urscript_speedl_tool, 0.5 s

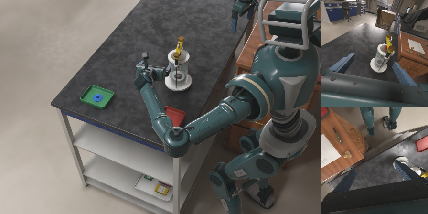R 333 1059 1396, 0 100 0, -68 0 -73, 110. L -49 1148 1228, 20 42 89, 97 1 -22, 110. Base. Camera 1415, -2 76 65, 100 3 0

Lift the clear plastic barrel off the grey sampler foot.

speedl(in_tool([0.000, 0.000, 0.000, 0.00, 0.00, 0.00]), a=5) # right
rq_move(0) # right
speedl(in_tool([0.000, 0.000, 0.000, 0.00, 0.00, 0.00]), a=5) # left
rq_move(0) # left
set_base([0.044, 0.048, -0.032])
